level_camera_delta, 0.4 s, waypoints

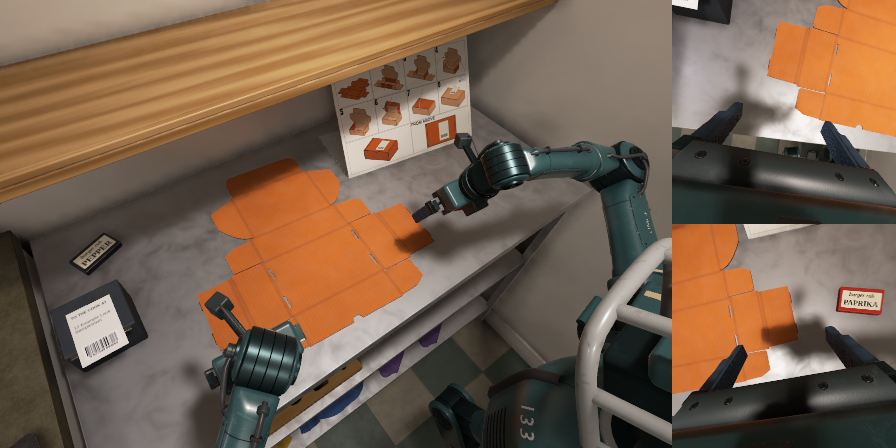R 242 611 534, -21 90 37, 86 -1 52, 110. L -105 611 217, -22 91 36, 85 0 52, 110. Base. Camera 751, 3 79 62, 100 -4 0

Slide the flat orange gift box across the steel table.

R481513517501500501468 L483512536502500501467 B500500500
